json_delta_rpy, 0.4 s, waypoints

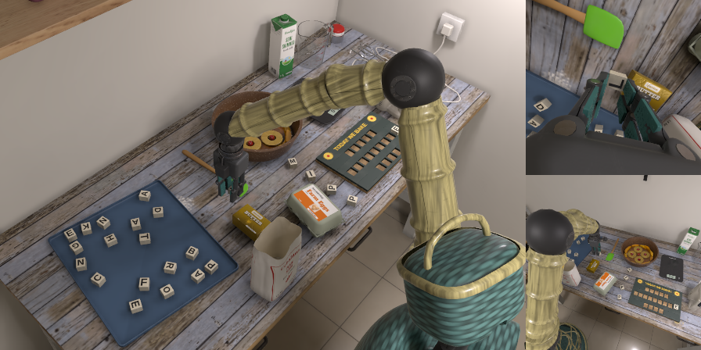R 690 -293 100, 0 1 -100, -100 4 0, 27. Base. Camera 147 506 1217, 33 -59 -74, -85 -52 4

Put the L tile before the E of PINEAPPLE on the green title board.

{"arm": {"position": {"x": -55.5, "y": -139.9, "z": 1.0}, "rotation": {"roll": 0.0, "pitch": 0.1, "yaw": -1.8}, "grip": 0.00}}
